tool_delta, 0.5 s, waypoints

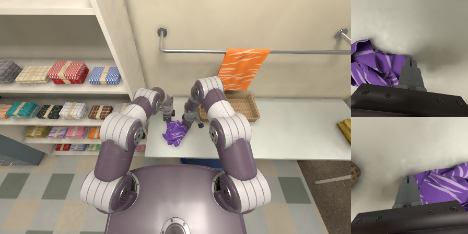R 86 840 455, 0 100 0, -58 0 -82, 2. L -50 839 503, 0 100 1, 1 -1 100, 2. Base. Head 0 57. Camera 877, 0 84 54, 100 0 0

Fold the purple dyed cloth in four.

R505501486502500489502 L504492486500500500502 B500500500
